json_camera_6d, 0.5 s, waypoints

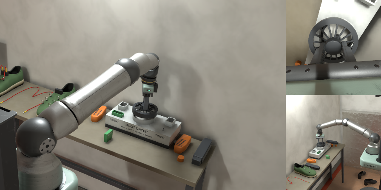R 12 47 1692, -10 88 46, -3 -46 88, 38. Base. Camera 975, 10 -88 -46
{"arm": {"position": [0.012, 0.047, 1.692], "rotation": [-0.994, -0.076, -0.074, -0.030, -0.465, 0.885], "gripper": 0.038}, "base": [0.000, 0.000, 0.000]}

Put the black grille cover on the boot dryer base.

{"arm": {"position": [0.011, 0.054, 1.708], "rotation": [-0.993, -0.053, -0.110, -0.073, -0.466, 0.882], "gripper": 0.028}, "base": [0.000, 0.000, 0.000]}
